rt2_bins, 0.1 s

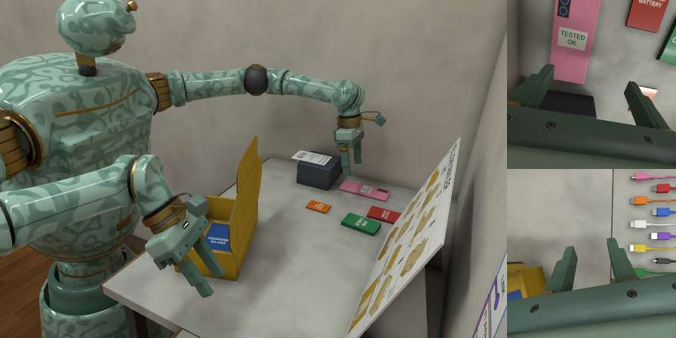R 536 -202 896, 56 4 -83, 10 -100 2, 40. L 680 408 876, 19 -4 -98, -16 -99 1, 92. Base. Camera 786 -617 1335, -35 83 -43, 92 39 1

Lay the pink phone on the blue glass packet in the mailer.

0 128 128 128 128 128 128 162 129 137 116 127 127 130 41 128 128 128
